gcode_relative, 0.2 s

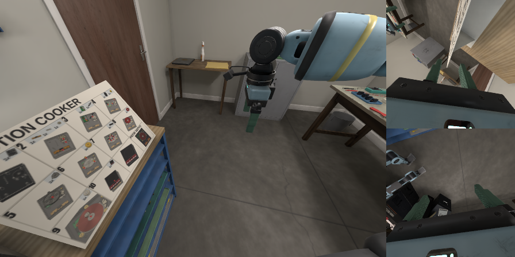R 534 -243 1046, -2 -4 -100, 94 -35 0, 110. L 495 382 1212, 45 -57 -69, 30 82 -49, 42. Base. Camera 204 -11 1303, 75 -10 -65, -13 -99 0

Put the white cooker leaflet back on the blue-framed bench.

T2 G91 G1 X-0.7 Y0.3 Z0.8 A0.0 B0.0 C0.0 S74.7
